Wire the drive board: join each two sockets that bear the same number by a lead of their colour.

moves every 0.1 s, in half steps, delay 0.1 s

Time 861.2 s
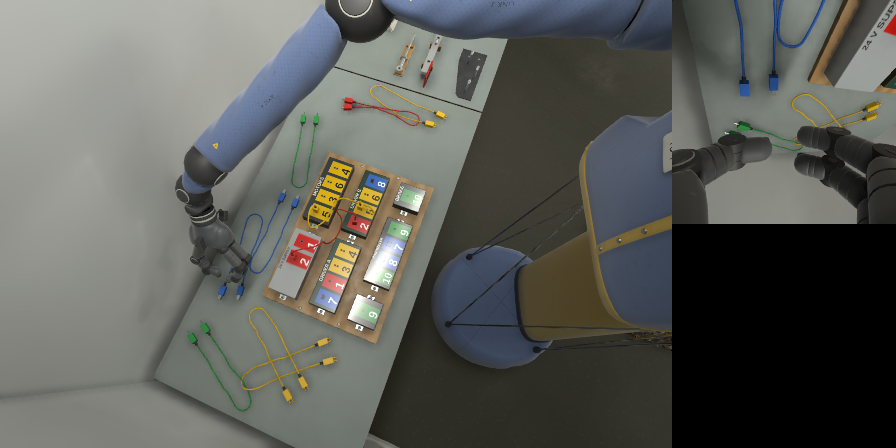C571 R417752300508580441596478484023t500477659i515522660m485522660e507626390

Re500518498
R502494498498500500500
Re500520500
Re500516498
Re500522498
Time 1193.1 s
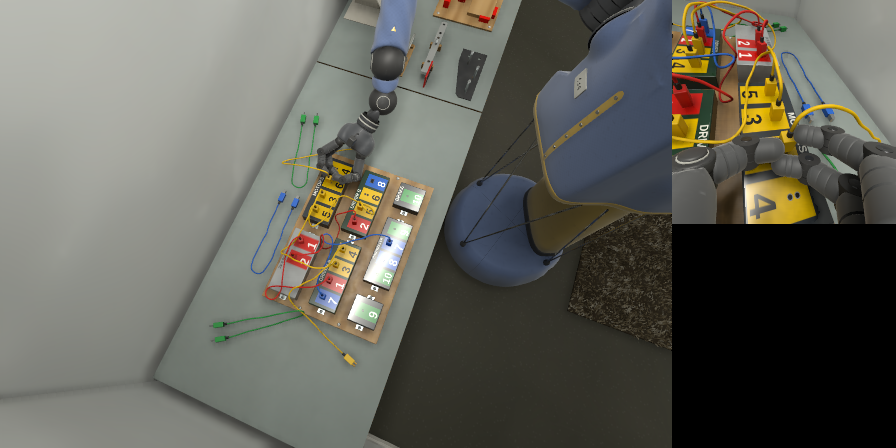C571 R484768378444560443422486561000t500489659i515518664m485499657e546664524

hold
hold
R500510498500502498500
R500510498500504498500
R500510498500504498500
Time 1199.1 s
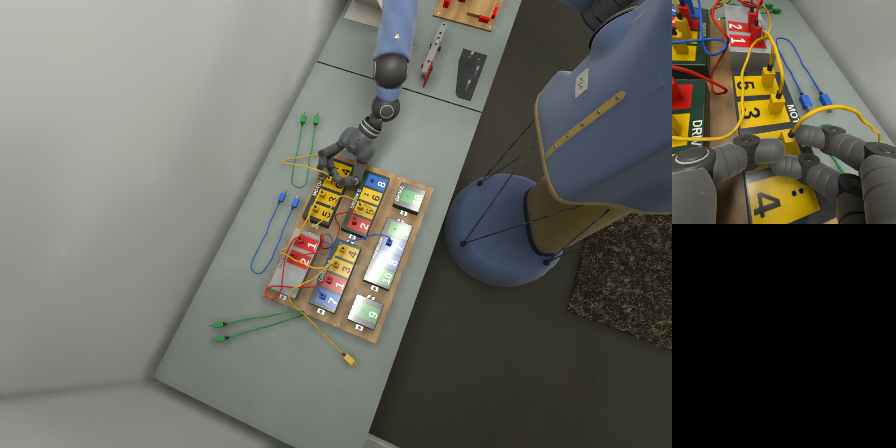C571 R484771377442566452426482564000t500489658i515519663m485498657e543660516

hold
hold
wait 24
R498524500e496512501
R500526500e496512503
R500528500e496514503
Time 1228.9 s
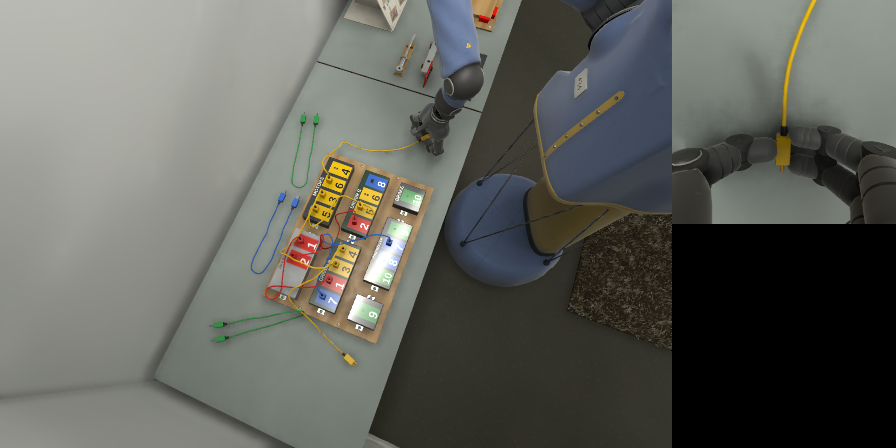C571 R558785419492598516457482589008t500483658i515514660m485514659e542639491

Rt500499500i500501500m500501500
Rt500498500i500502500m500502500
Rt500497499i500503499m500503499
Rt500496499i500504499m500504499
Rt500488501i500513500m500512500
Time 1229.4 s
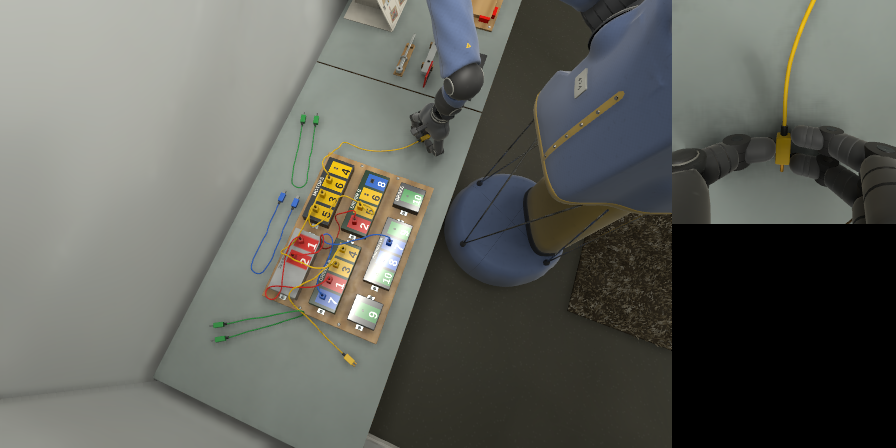C571 R558785419492598516457482589014t500480658i515516660m485517660e542639491

Rt500490501
Rt500493502i500509501
Rt500496501i500503500
Rt500497501
hold
Rt500497501
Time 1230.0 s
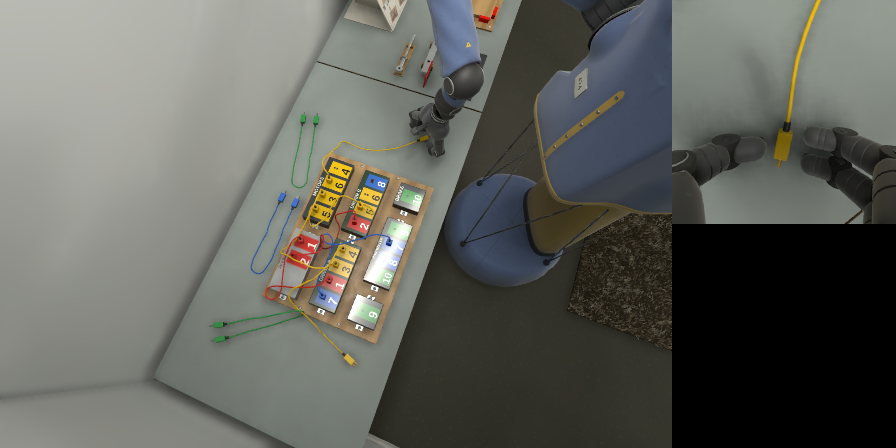C571 R558785419492598516457483589035t500471658i515528660m485528660e542639491

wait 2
R514496499500516500500
R524494499500530500500
R523494491502524500500
R515496483t500501500
R508498478t500502500
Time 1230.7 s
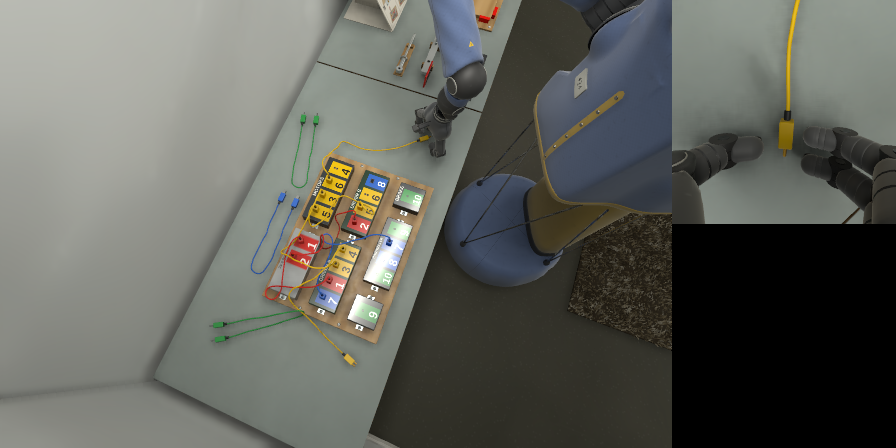C571 R561785419494598517470483594037t500468659i515528660m485528660e542639490

R506498480
R507498482
R507498482e498498488
R505496485e500496490
R503496487
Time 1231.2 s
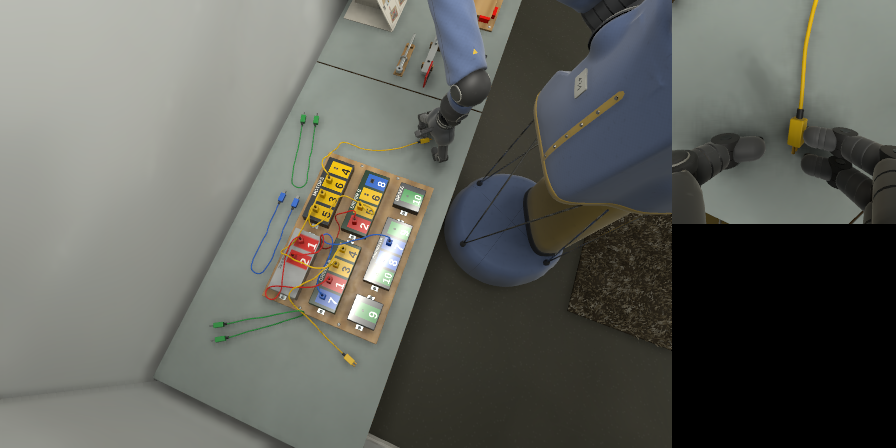C571 R563785414495598517470482594035t500470659i515528660m485528660e540639484

hold
R504498497
hold
hold
hold
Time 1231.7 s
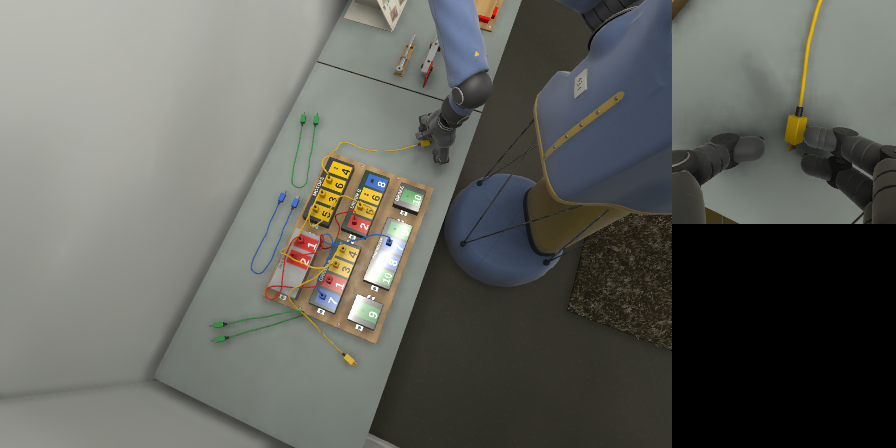C571 R563784413495598517470482594035t500470659i515528660m485528660e540638483

hold
hold
R502498500
hold
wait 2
R496478499502504491500t500505500i500495500m500495500
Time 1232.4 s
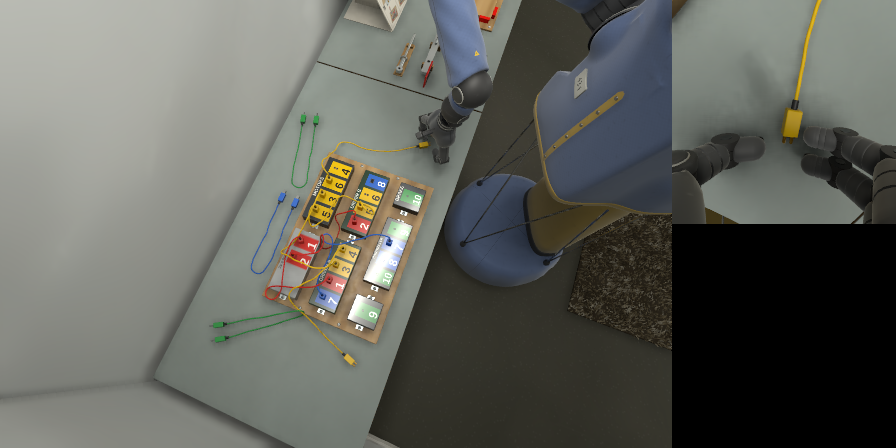C571 R563784413495598517470482594035t500470659i515528660m485528660e541638483

R487460498504508479500
R481464498509512463500i500495500
R479482498512514451500t500500499i500499500m500499500
R475494497517516443500t500503497i500496498m500497498e478536480
R473498495517516443500t500499499i500499499m500499500e474536452
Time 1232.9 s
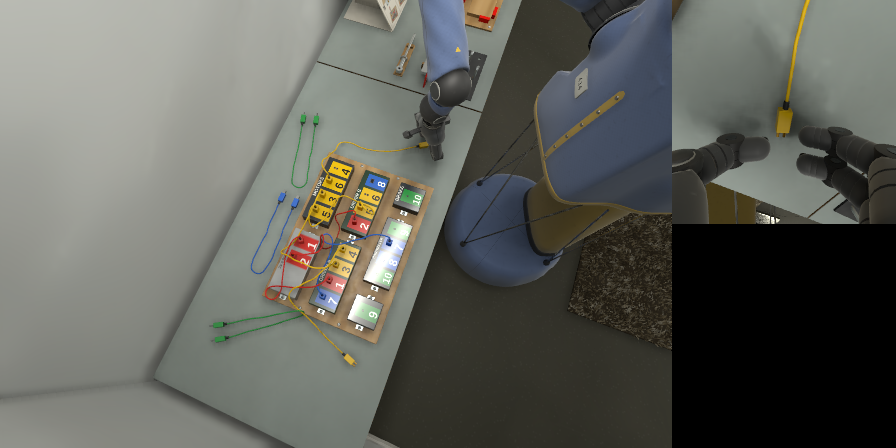C571 R561778413519596522473483595026t500475659i515523660m485524660e541639487

R473504495517514454500t500504498i500495498m500495498e480516431
R473506497513510465500t500500501i500501501m500500501e488502421
R484502499508506480500t500503500i500498500m500498500e495496444
Rt500499501i500502501m500502501
R502498500t500499501
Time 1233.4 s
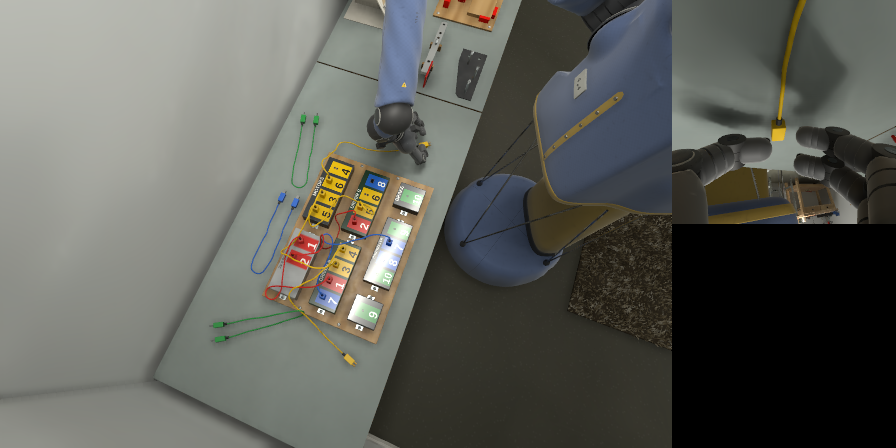C571 R554779413555578529477480595022t500477657i515521659m485521659e538642473

hold
R502500498
R508510498
R512520498
R512522500502502500500
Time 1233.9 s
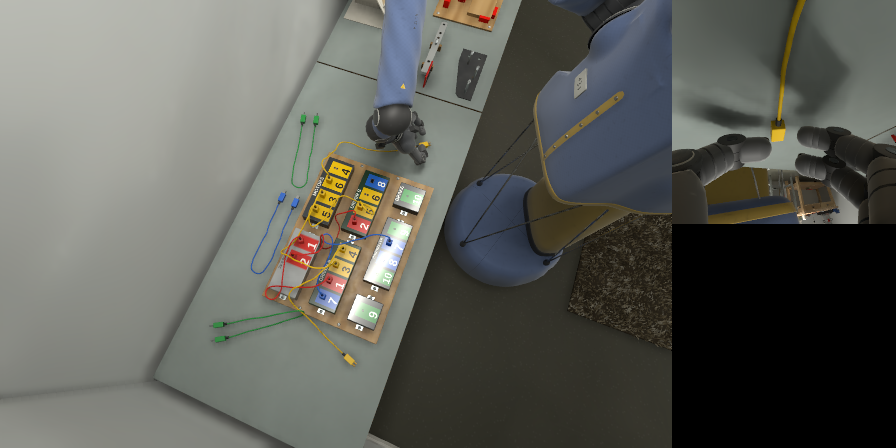C571 R555780413555578530477480595024t500476658i515522660m485522660e537643472

R508516498
R506512499500500500500
R504508499
R502506500
R502504498
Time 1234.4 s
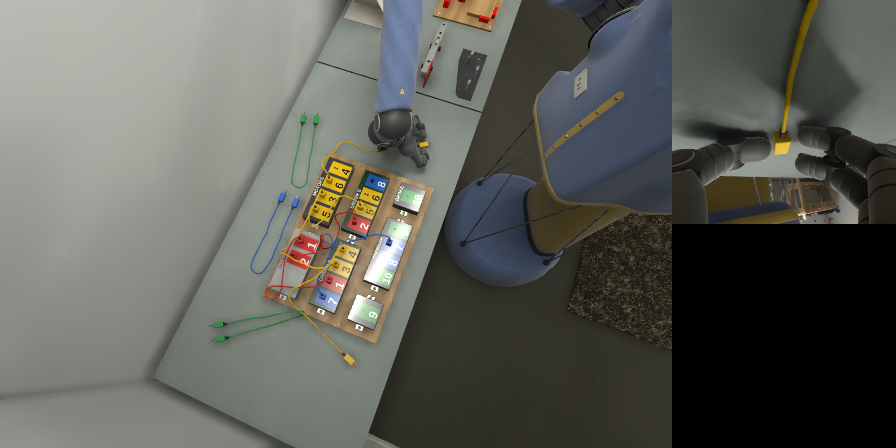C571 R556784413555578530478480595024t500476658i515522659m485522660e536647472

R502504498i500501501
hold
Ri500501502
Rt500499501
Rt500504501i500497502m500496501
R500500498
R499498496t500504500i500496501m500495500
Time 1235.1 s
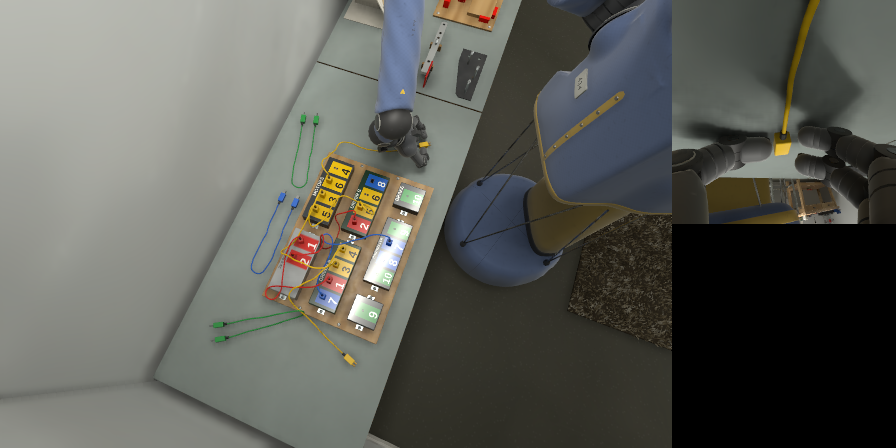C571 R556784413555578530478479595021t500478659i515522659m485521660e536647472

R499500496t500504500i500495501m500495500
Ri500495500m500495500
Rt500503500i500495500m500495500
Rt500503500i500494500m500495500
Rt500503500m500495500
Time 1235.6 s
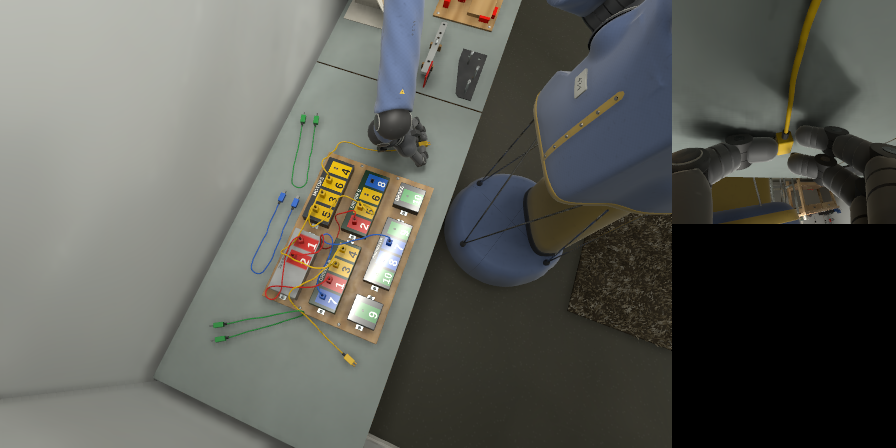C571 R556784413555578530478479595012t500483659i515520660m485514660e536646472

Rt500503500m500495500
Rt500504500i500494500m500495500
Rt500504500
Rt500499499i500499499m500500499
Rt500501498i500497498m500499498
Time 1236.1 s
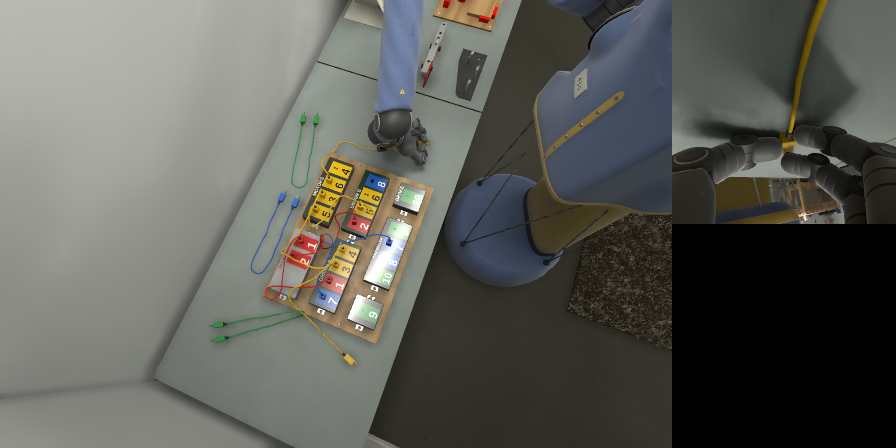C571 R556784413555578530478479595003t500487659i515519661m485508660e536646472

Rt500504496i500494497m500497497
Rt500507496i500492497m500494497
R502498498t500511494i500488496m500491496
R502496498t500516490i500483493m500488494
R504492499t500516489i500482491
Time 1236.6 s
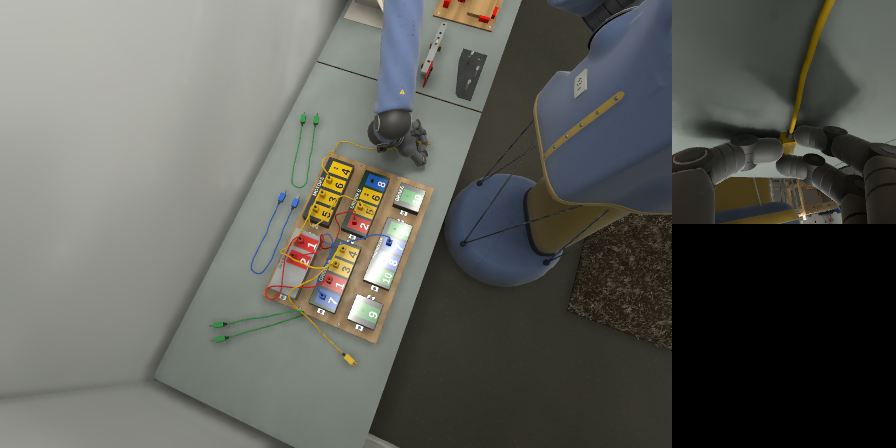C571 R556784413555578530478479595000t500488658i515519660m485502656e536646472

R504490499t500516489i500480490
R502486500t500512492i500481490m500495497
R502482498t500510495i500485493m500497499
R502478498t500507497i500488495m500500501
R504472497
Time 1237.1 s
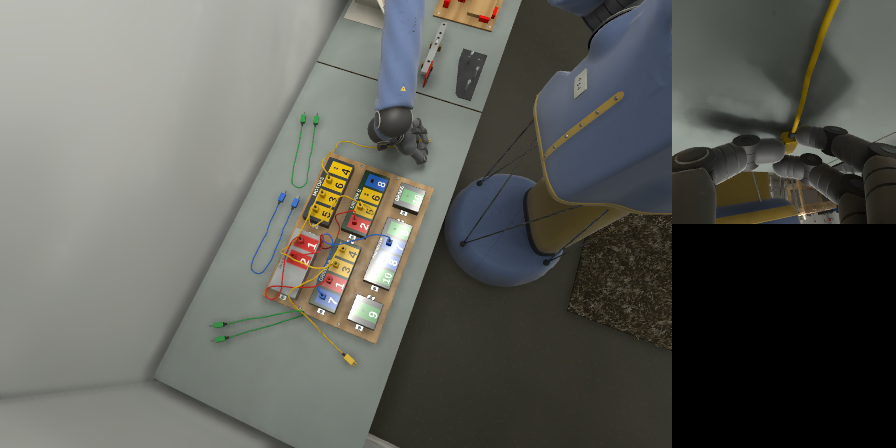C571 R556781413555578530478480595000t500489657i515520662m485500656e536645473

R502466498m500499500
R502460498
R502466498
Rt500508495i500487494m500498499
hold
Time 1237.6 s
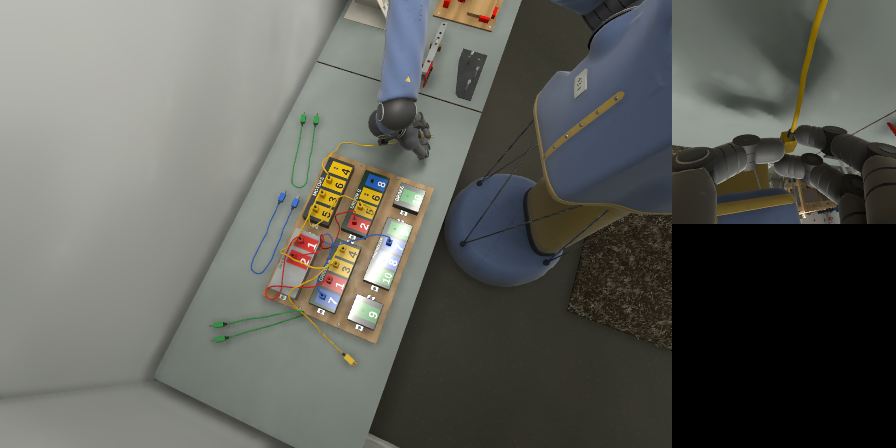C571 R556773413555578529478480595000t500489658i515520662m485501657e539639474

hold
hold
R488466490498500502500
R472432483495498505500
R463408477491496508500e534430497
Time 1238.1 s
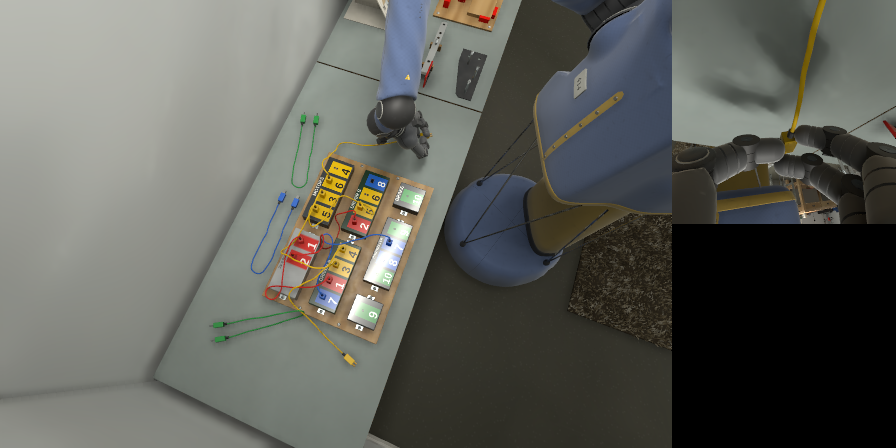C571 R554769412554579529478480596000t500489658i515519662m485501657e540637474

R460402475488494511500t500509494m500497498e539426502
R456398474484494511500t500508495m500498499e543428512
R456400474482492514500
R454402473483492516500
R453404471481492516500t500509494m500497498
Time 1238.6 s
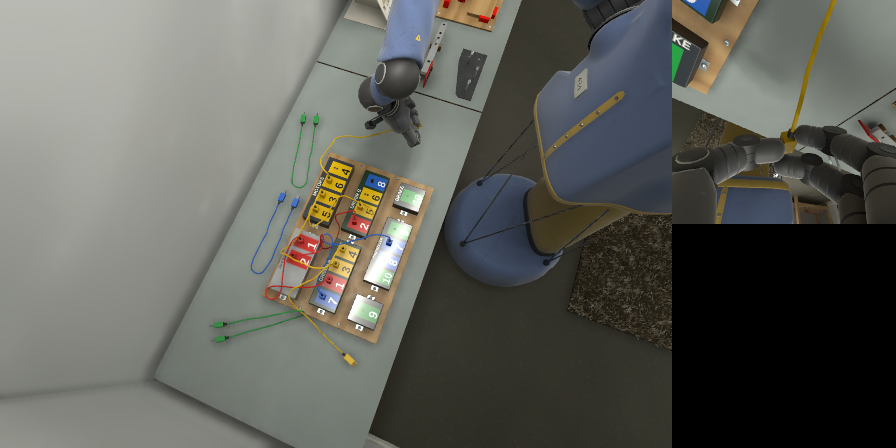C571 R542744405544587521474491596000t500489658i515519662m485501657e551618477

R448406468481490518500
R446406466480488520500m500497499
R446408464480488522500t500511493i500485492m500496498
R444412465478490523500t500509495i500486493m500497499
R441416463478488523500
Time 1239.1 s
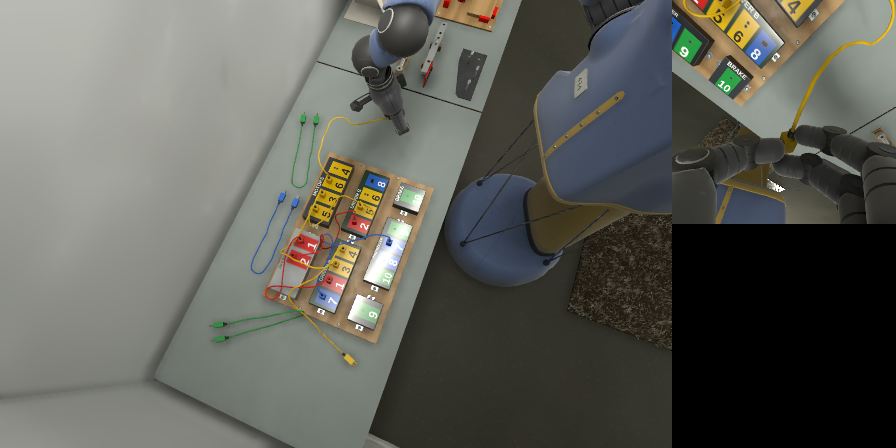C571 R527721397527596507465503594000t500489658i515520663m485500657e562605482

R437418462479486525500t500511493i500485492m500496498e529476521
R436420458479486527500t500512492i500483491m500495497e526478519
R438422457477488527500t500514491i500482490m500493496e521486522
R436426456477488529500t500516489i500480489m500492495
R433430452480486531500t500517488i500479488m500491494
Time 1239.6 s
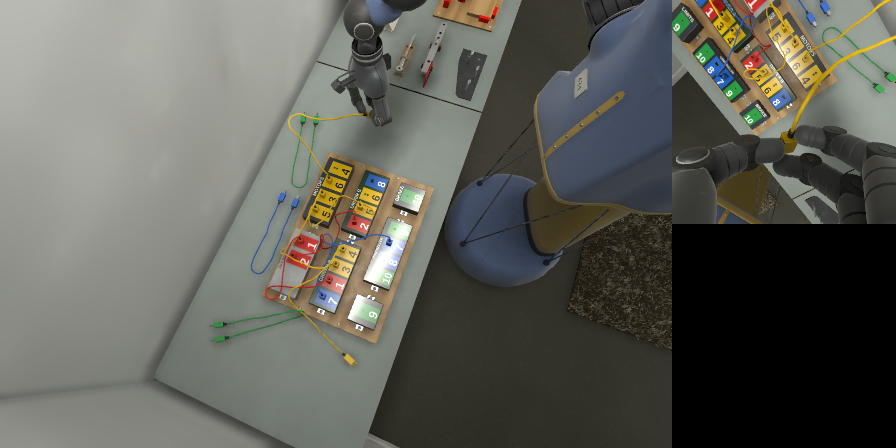C571 R510700386506599489453512587000t500490658i515520663m485500657e569598487

R429438443480486531500
R432452434480486531500t500517488i500478487m500491494
R436478425480488531500
R442506418482488532500
R464546424482488532500
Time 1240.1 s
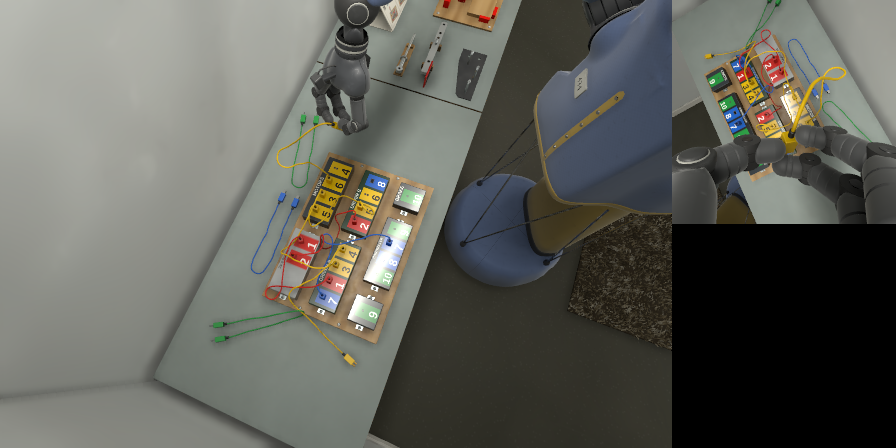C571 R492689369483594471439513578000t500490658i515520663m485499657e569599488

R487576437482488532500
R513598465482488532500e467554548
R534604487484490532500e473554559
R551606502486490529500e475560566
R555606511488490529500e474564564
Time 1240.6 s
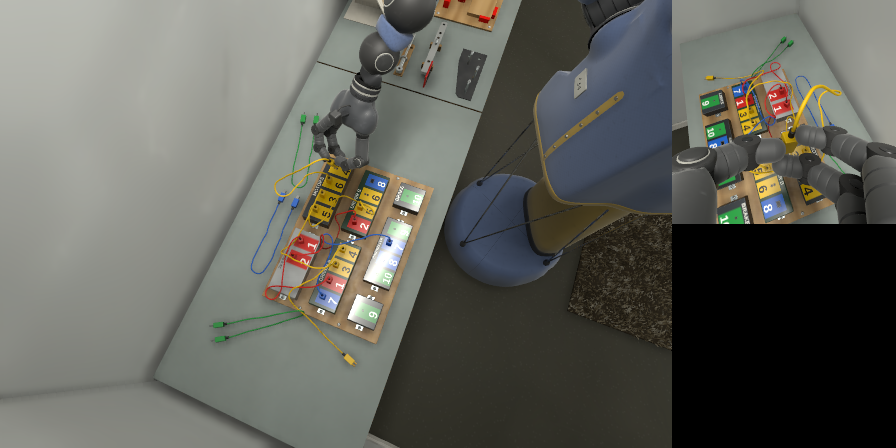C571 R491710358463582457429505570000t500490658i515520663m485499657e561609494

R554606515487490527500e473568559
R551606518489492527500e470572551
R548606517491494524500e464580542
R546606515490494522500t500515490i500479488m500493495e459590539
R542606514492494520500t500512492i500481490m500495497e458602535
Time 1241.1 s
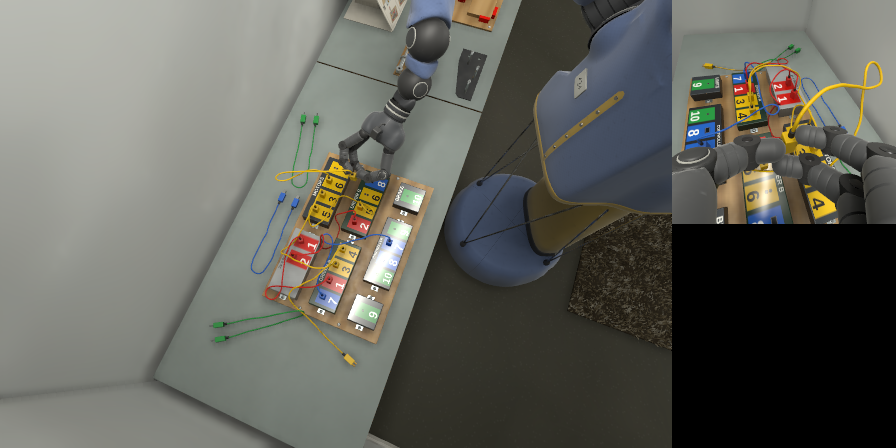C571 R504737363449567446424494565000t500490658i515520663m485499657e554625506

R536604515493496518500t500512493e458612535
R531594512495496513500i500482490e465606530
R524578509496498511500t500508495i500485492m500498499
R519558504t500508495
R515542503
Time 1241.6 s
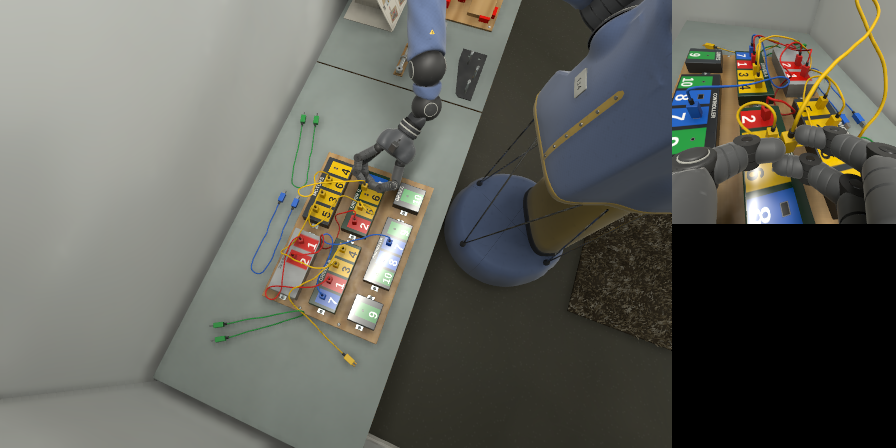C571 R511761367442557441423487563000t500490659i515520663m485500657e544649512

R508520500i500486493m500498499
hold
Rt500508495
hold
hold
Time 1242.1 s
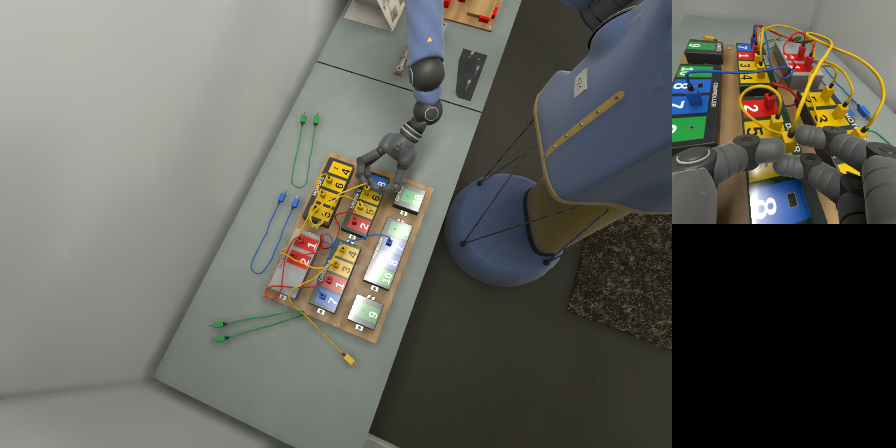C571 R512765367442557441423487563000t500489659i515519663m485500658e542656513

hold
R502504500
R504512499
R504518499500500498500
R504516499
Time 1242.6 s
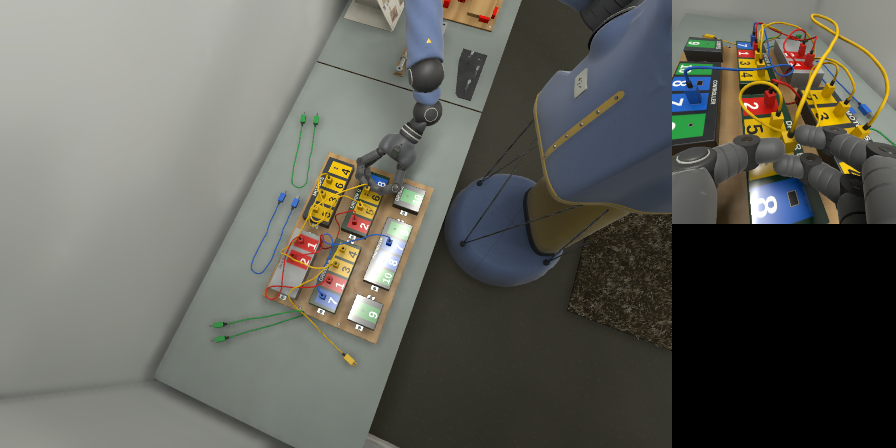C571 R513767367443557441423488563000t500489659i515519663m485500658e542657513

R504508499
hold
hold
hold
hold
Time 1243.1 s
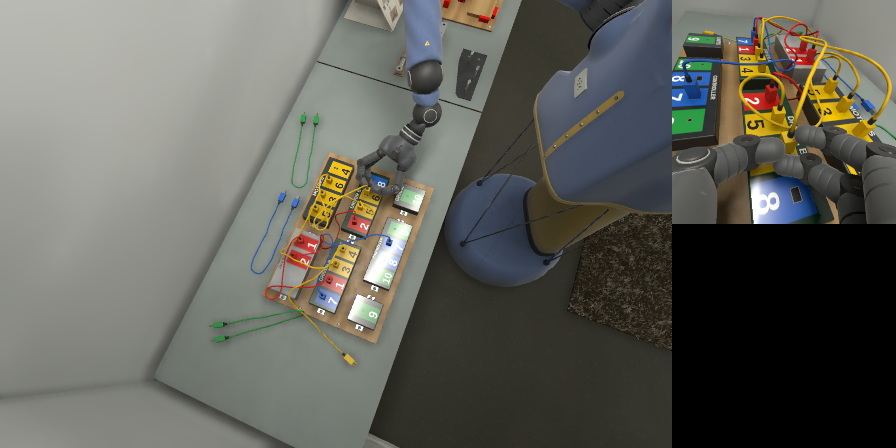C571 R513769367443557441423488563000t500489659i515519663m485500658e542660513

R502500498
R500500498498502498500
R500502498
R500502498e500502500
R501502496e500500498
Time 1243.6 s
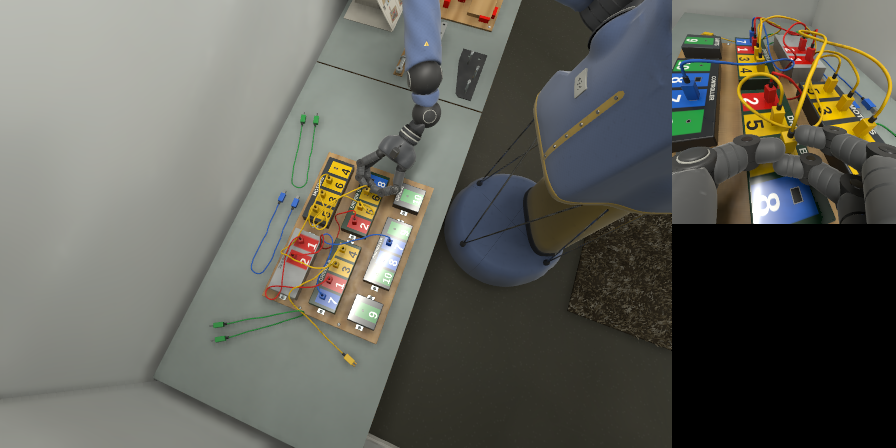C571 R513769367443557441424490564000t500489659i515519663m485500658e541661514

R501500496e500502500
R502500498e499512504
R500502498e499510506
Re501506504
Rt500509495i500485492m500497498
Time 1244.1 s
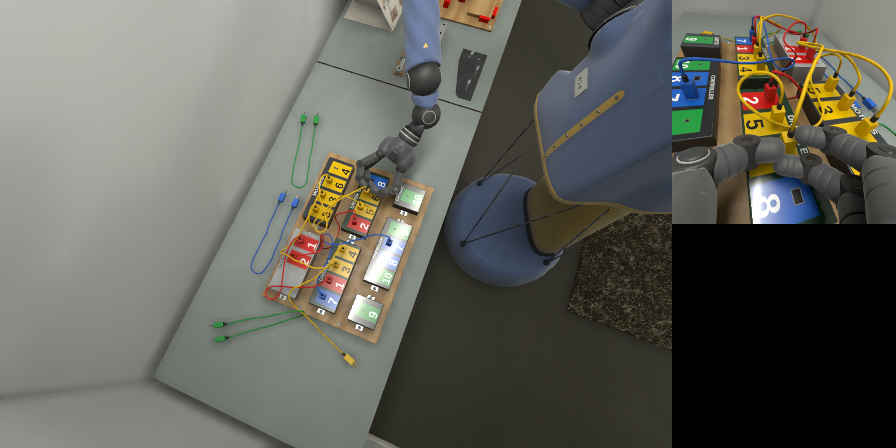C571 R512770367443557441424490564000t500489659i515519663m485500658e541660513

Rt500511493i500483491m500496497
Rt500513492i500482490m500494496
Rt500515490i500480488m500492495
R502500500t500517489i500478487m500491494
R502502500t500517488i500477487m500491494
hold
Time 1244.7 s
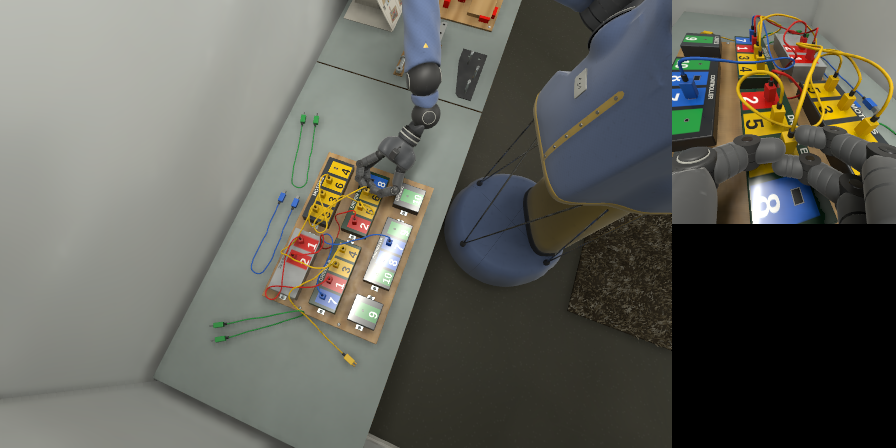C571 R512770367443557441424490564000t500490658i515520663m485499657e541660513

R502504498
hold
hold
hold
hold
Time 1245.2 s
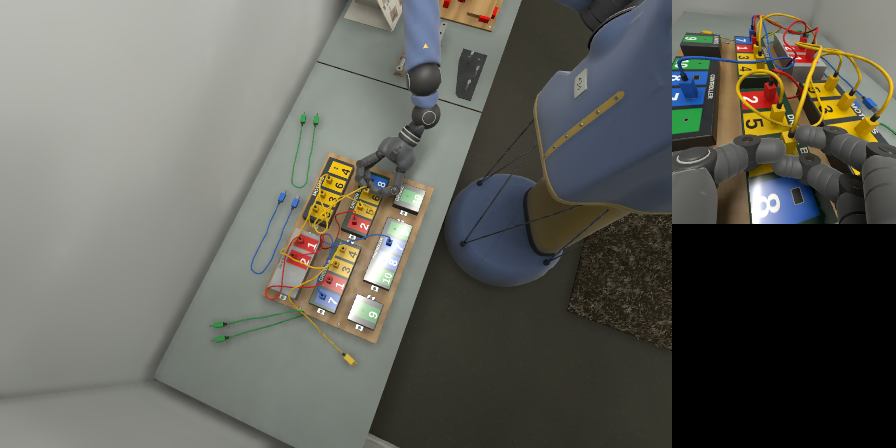C571 R512770367443557441424489564000t500490658i515520663m485499657e541661513

hold
hold
R501504496
R502504498
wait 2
R504502499
hold
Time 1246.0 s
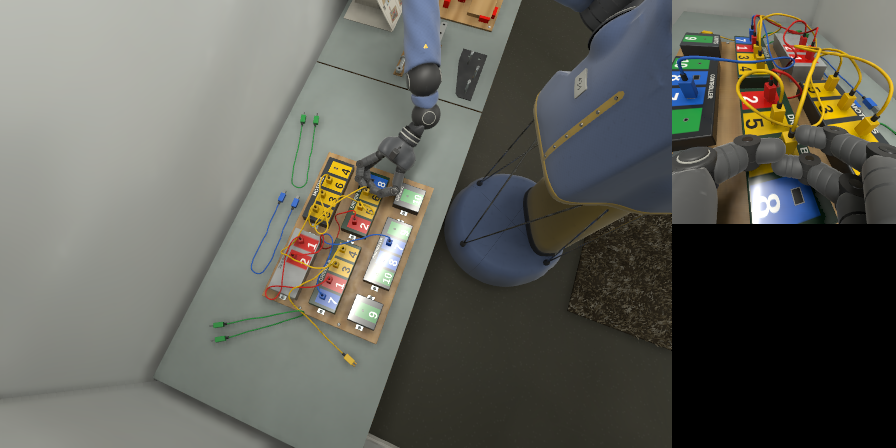C571 R512770367443557441424489564000t500490658i515520663m485499657e541661513

R504502497
R504504497
R502504498
hold
hold
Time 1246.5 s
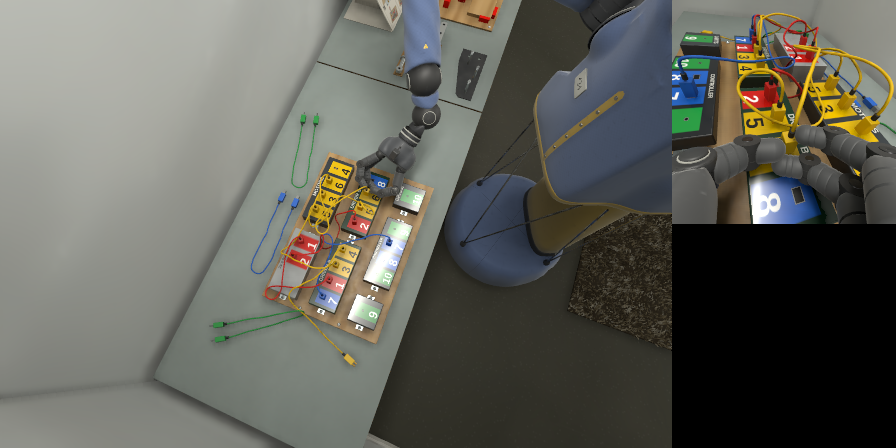C571 R512770367443556441424489564000t500490658i515520663m485499657e541661513

hold
R502506498
hold
R502506498
hold
Rt500516490i500476486
hold
R502506498
R502508498
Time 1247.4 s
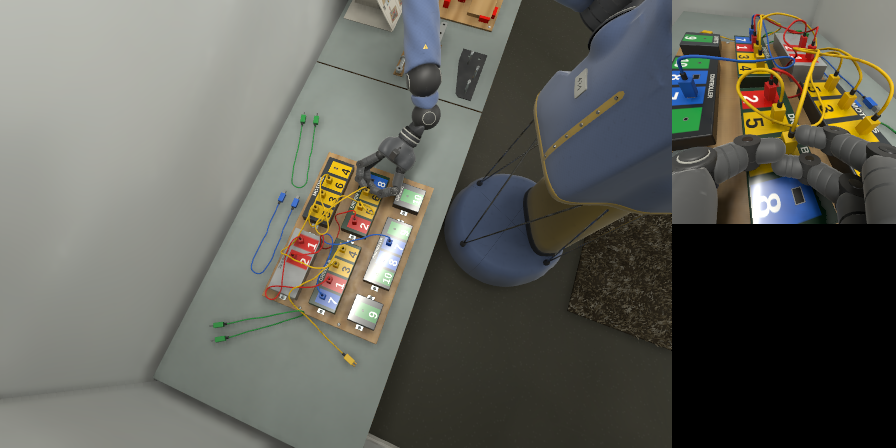C571 R512771367443556441424489564000t500490658i515520663m485499657e541661513

R502510500
R502510500502500500500
hold
Rt500517488i500477487
hold
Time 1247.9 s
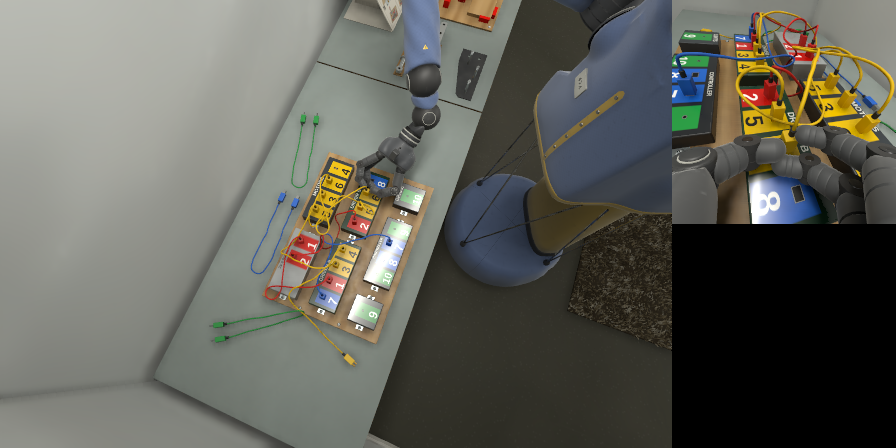C571 R512771367442557441424489564000t500490658i515520663m485499657e541662513

hold
R501508496504502499500
R503508495507504496500
R503510495511504496500
R504510497511504496500
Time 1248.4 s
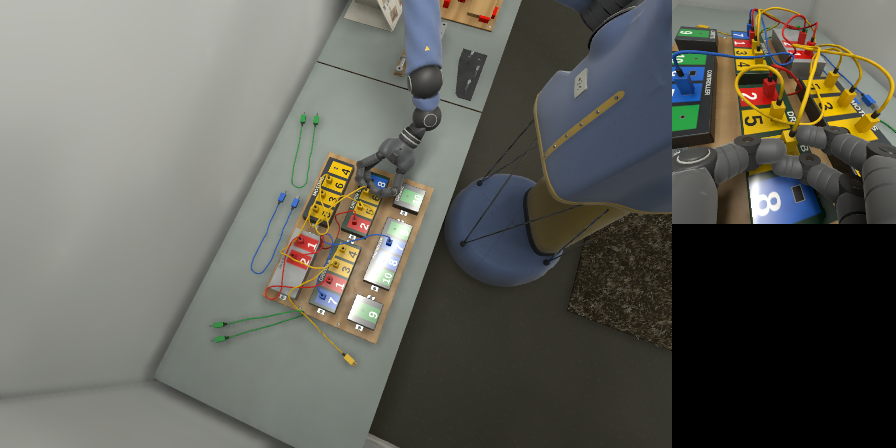C571 R512771367442559444425488565000t500491657i515520663m485499657e540659510

R502512498511504496500
R502512498511504496500
hold
hold
R502506500
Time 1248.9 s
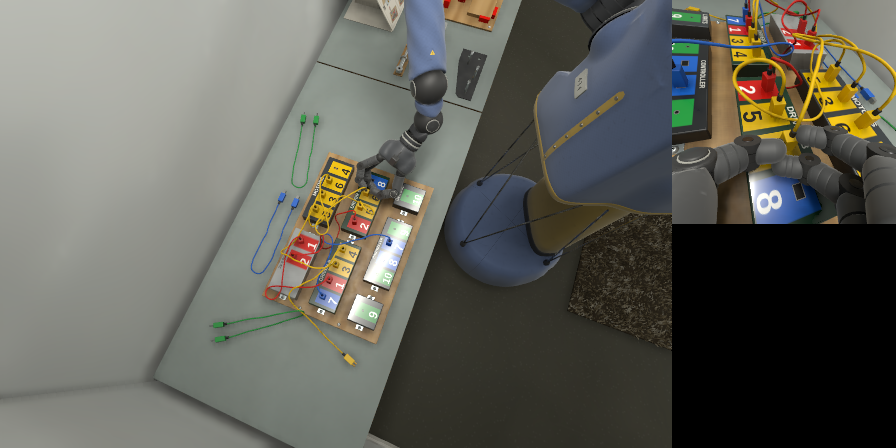C571 R512772367442564450426484566000t500491657i515520663m485499656e539652501

hold
hold
R502508498
R502510498
R502512498
R502514500
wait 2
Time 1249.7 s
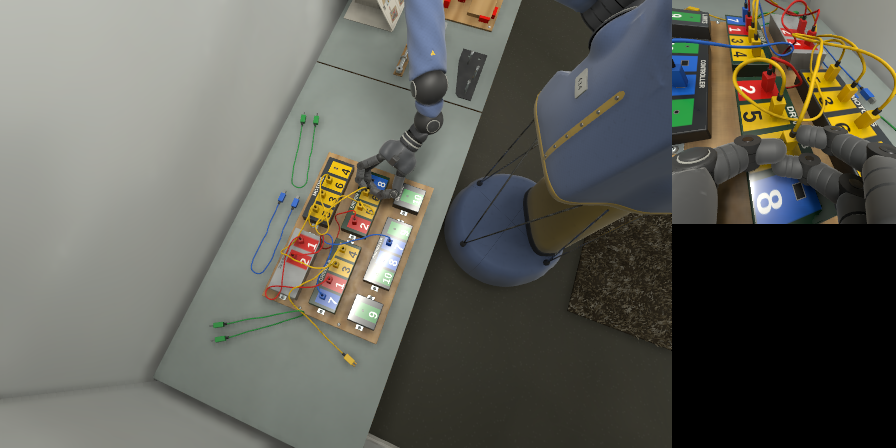C571 R512772367441564450426484566000t500491657i515521663m485499656e539652501

R502514498
R502516498
R502518500
R502520500
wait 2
R502522500
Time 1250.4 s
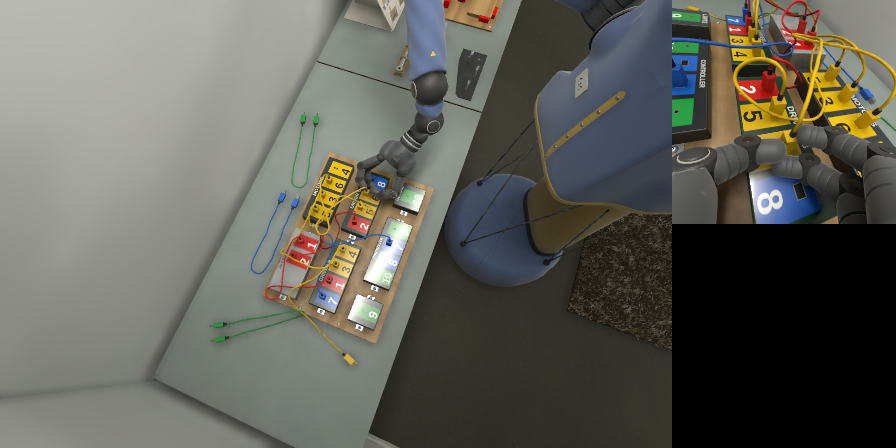C571 R512773367441563450426484566000t500491657i515521663m485499656e539653500

R502524500
hold
hold
hold
hold
hold
